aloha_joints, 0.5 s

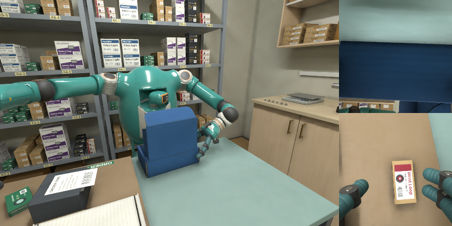R joints 76 74 -57 57 -98 64 -84, 644 -556 119, 50 -13 -86, -10 -99 9, 66, tips 0 -42 145, 12 41 147, -12 41 147. L joints 46 45 -31 96 -75 65 34, 468 55 38, 0 -87 -50, 100 0 0, 126, tips 0 75 145, 12 -75 146, -12 -76 145. Torso joints 478. Base. Camera 1022 -242 392, -89 33 -30, 36 93 -3
[0.801, 0.789, -0.539, 1.673, -1.311, 1.126, 0.587, 1.00, 0.000, 0.075, 0.145, 0.012, -0.075, 0.146, -0.012, -0.076, 0.145, 1.324, 1.297, -0.993, 0.990, -1.716, 1.124, -1.474, 0.52, 0.000, -0.042, 0.145, 0.012, 0.041, 0.147, -0.012, 0.041, 0.147, 0.478, 0.000, 0.000, 0.000]

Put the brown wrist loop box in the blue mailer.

[0.801, 0.788, -0.538, 1.671, -1.310, 1.126, 0.584, 0.94, 0.000, 0.060, 0.150, 0.012, -0.062, 0.151, -0.012, -0.067, 0.148, 1.319, 1.231, -0.990, 0.818, -1.696, 1.086, -1.587, 0.53, 0.000, -0.042, 0.145, 0.012, 0.041, 0.147, -0.012, 0.041, 0.147, 0.478, 0.000, 0.000, 0.000]
